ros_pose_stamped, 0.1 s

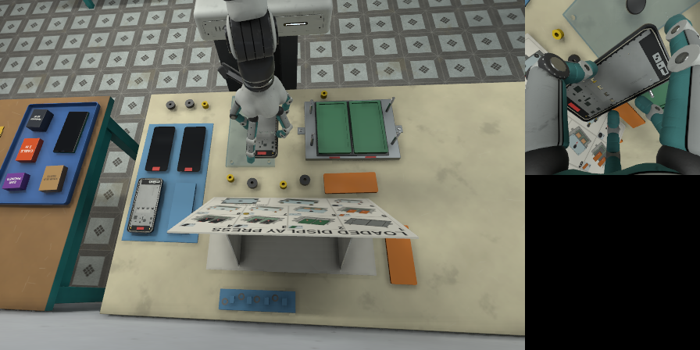R 387 59 172, 0 0 -100, 1 100 0, 66, tips 0 -42 146, 89 -29 145, 23 34 146, -23 34 146, -91 -29 145. Base. Camera 759 119 739, -39 -10 -92, -3 99 -10
pose: {position: {x: 0.3866, y: 0.0588, z: 0.1722}, orientation: {x: 0.006, y: 1.000, z: -0.001, w: 0.002}}
gripper: {position: 0.0665}
thumb: {thumb_x: 0.0000, thumb_y: -0.0419, thumb_z: 0.1461}
index: {index_x: 0.0891, index_y: -0.0286, index_z: 0.1452}
middle: {middle_x: 0.0228, middle_y: 0.0340, middle_z: 0.1462}
ring: {ring_x: -0.0229, ring_y: 0.0340, ring_z: 0.1463}
little: {little_x: -0.0911, little_y: -0.0293, little_z: 0.1446}
base: {forward: 0.0000, left: 0.0000, turn_left: 0.000}

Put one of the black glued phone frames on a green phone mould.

pose: {position: {x: 0.3660, y: 0.1071, z: 0.1689}, orientation: {x: 0.006, y: 1.000, z: 0.003, w: 0.000}}
gripper: {position: 0.0515}
thumb: {thumb_x: 0.0000, thumb_y: -0.0343, thumb_z: 0.1442}
index: {index_x: 0.0894, index_y: -0.0288, index_z: 0.1450}
middle: {middle_x: 0.0209, middle_y: 0.0286, middle_z: 0.1451}
ring: {ring_x: -0.0210, ring_y: 0.0287, ring_z: 0.1451}
little: {little_x: -0.0908, little_y: -0.0291, little_z: 0.1448}
base: {forward: 0.0000, left: 0.0001, turn_left: 0.000}
